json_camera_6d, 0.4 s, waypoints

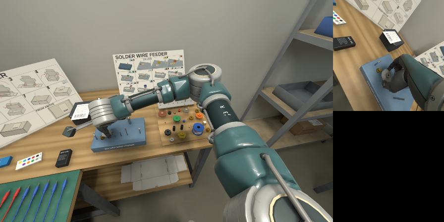R -268 96 576, 0 71 70, -64 -54 55, 21, tips 15 22 124, 15 71 125, 6 45 62, -11 43 56, -22 42 51. Base. Head -31 44. Camera 550, 0 -72 -70
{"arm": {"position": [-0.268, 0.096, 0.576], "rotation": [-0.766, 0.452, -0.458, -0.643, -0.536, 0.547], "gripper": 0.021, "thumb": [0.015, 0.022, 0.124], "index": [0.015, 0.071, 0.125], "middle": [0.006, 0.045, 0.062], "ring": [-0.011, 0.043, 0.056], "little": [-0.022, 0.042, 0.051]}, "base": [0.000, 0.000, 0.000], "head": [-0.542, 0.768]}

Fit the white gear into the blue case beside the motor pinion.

{"arm": {"position": [-0.268, 0.102, 0.583], "rotation": [-0.765, 0.452, -0.458, -0.644, -0.536, 0.546], "gripper": 0.006, "thumb": [0.015, 0.038, 0.120], "index": [0.017, 0.055, 0.121], "middle": [0.006, 0.044, 0.063], "ring": [-0.011, 0.043, 0.055], "little": [-0.022, 0.042, 0.050]}, "base": [0.000, 0.000, 0.000], "head": [-0.541, 0.769]}
